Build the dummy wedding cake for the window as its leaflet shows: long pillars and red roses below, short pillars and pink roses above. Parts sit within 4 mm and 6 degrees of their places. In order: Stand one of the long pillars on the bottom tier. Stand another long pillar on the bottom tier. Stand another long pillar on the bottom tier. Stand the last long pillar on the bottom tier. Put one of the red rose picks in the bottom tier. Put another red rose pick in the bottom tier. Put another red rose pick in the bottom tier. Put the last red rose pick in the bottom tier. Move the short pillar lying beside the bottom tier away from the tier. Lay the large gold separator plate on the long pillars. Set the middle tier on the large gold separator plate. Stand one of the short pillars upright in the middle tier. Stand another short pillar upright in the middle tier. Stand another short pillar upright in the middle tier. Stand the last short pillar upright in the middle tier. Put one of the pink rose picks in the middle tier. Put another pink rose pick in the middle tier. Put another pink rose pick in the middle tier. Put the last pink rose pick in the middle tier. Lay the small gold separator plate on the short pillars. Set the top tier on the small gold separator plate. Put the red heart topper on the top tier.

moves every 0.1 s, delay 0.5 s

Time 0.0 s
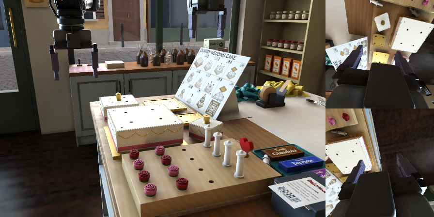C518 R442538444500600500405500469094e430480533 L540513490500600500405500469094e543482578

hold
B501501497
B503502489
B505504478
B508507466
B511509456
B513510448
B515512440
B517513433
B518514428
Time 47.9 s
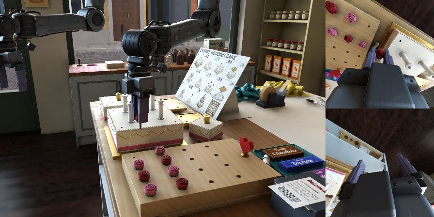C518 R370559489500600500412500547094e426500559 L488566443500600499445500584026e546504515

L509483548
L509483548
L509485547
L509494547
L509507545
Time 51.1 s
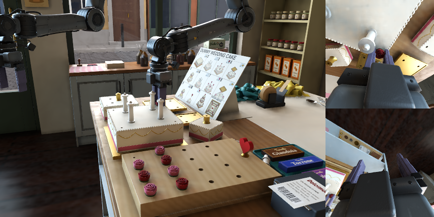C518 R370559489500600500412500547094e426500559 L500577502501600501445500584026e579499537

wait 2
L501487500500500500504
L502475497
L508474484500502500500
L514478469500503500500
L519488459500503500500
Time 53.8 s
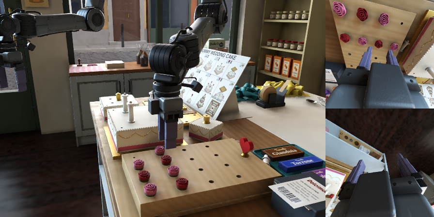C518 R370558488500600500412500547094e426500559 L506578413501600500469500595044e543498491

L500508501
L500516501
L500518501500501500500
L500517500
L500514499
L500511500
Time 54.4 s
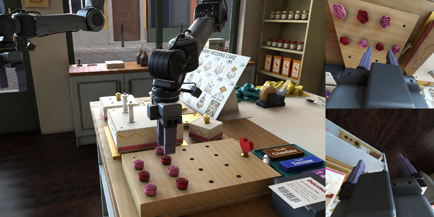C518 R370559488500600500412500547094e426500559 L506580413500600500469500595044e542497490

hold
L500501500
hold
hold
L500500500500500500460
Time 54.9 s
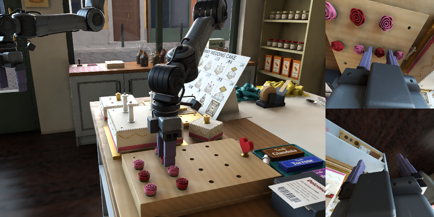C518 R370559488500600500412500547094e426500559 L506589413500600500470500595044e541495486

L500500500500500500460
L500500500500500500460
hold
hold
L500500500500500500466
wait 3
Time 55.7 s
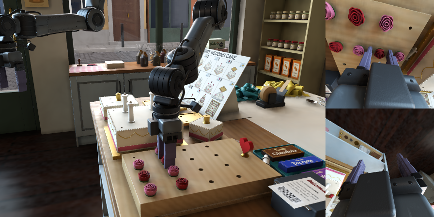C518 R370559489500600500412500547094e426500559 L506589413500600500470500595035e541495486

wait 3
L500486500
L499470501
L495462504
L488461508
L477466516
L468475523
L462485528
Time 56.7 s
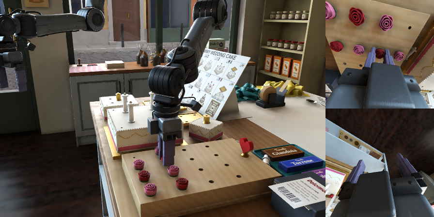C518 R370559488500600500412500547094e426500559 L506584413500600500470500595027e542497490

L460493530
L461496531
L463496534
L466496537
L469496539
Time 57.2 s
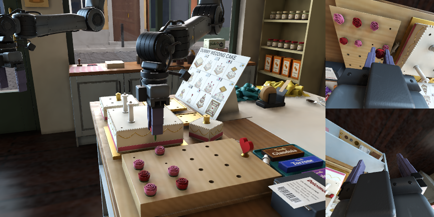C518 R370559489500600500412500547094e426500559 L494567421500600500470501595027e540500499

L472496541
L476496543
L480496545
L483496547501500501500
L486497548
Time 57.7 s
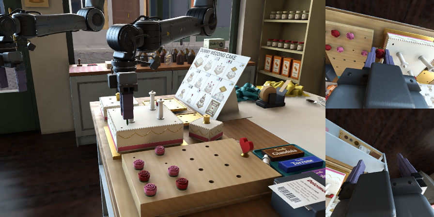C518 R370559489500600500412500547094e426500559 L474564440501600500470501595027e536501506

L489498548
L491501548
L491505545500499500500
L493511532
L496514517
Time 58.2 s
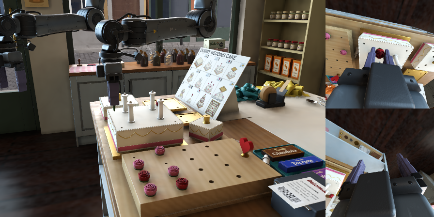C518 R370559489500600500412500547094e426500559 L463562465500600500469500595027e539503516

L499509507
L500503502
hold
hold
hold
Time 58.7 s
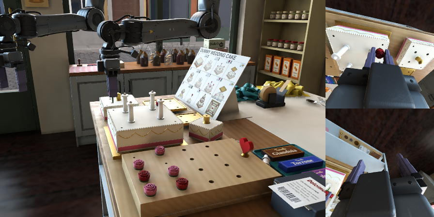C518 R370559489500600500412500547094e426500559 L458565487500600500469500595027e543504520

L500505500500500499500
L500511500
L500512500
L500510500
L500510500
L500511500
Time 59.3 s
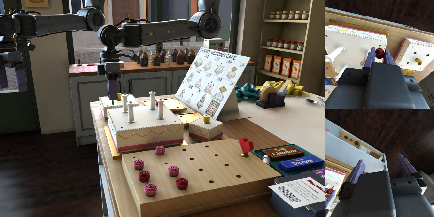C518 R370559489500600500412500547094e426500559 L458567488500600500469500595027e543504520

L500512500
L500512500
L500508500
hold
hold
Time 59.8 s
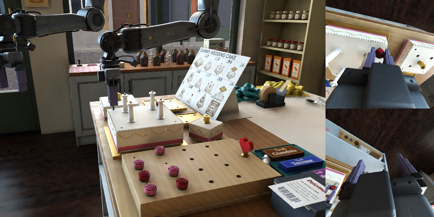C518 R370559488500600500412500547094e426500559 L458573488501600500469500595027e542504519

L500500500501500499514
hold
L500500500500500500500
hold
hold
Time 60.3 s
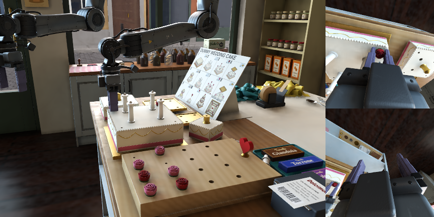C518 R370559489500600500412500547094e426500559 L458577488500600500469500595027e541504519

hold
hold
hold
L500488500500500500504
L499475499
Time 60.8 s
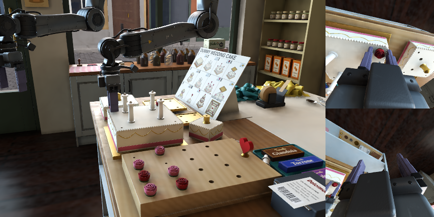C518 R370559488500600500412500547094e426500559 L458577488501600500469500595041e541504519

L492472494499498501500
L487477485498495502500
L491487467498491503500
L500498451498489503500
L504503444497489503500
L504503444496489503500
L505503445497489503500
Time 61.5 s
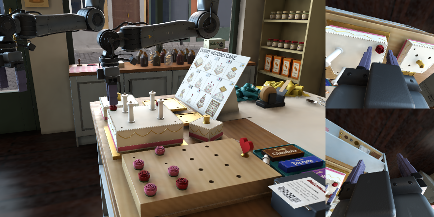C518 R370559489500600500412500547094e426500559 L456567486500600499466500594045e540503518

L509503445497489504500
L513503446496488504500
L518503448496488504500
L522503449496488504500
L525503450496488503500e498496487
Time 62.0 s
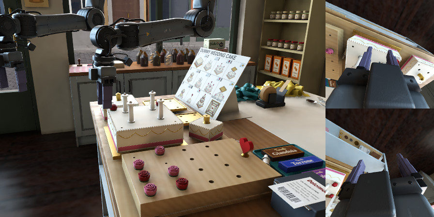C518 R370559489500600500412500547094e426500559 L456567459495600494448502585045e534501510

L529503453497489503500
L532503456497489504500
L535503456496489503500
L536504458496489503500
L536507458496489503500
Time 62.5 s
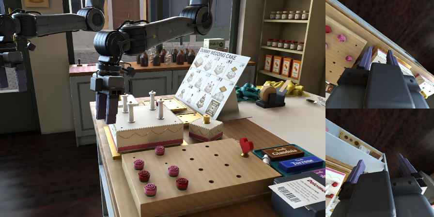C518 R370559488500600500412500547094e426500559 L465569429490598486430503571045e532499501

L534510461497489503500
L524514472498492502500
L514517484499496501500
L505512495499498501500
L501503499
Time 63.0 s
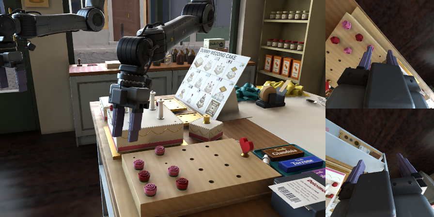C518 R370559488500600500412500547094e426500559 L483571405487597478416501555045e534497493

hold
L500500500
hold
hold
L500508499
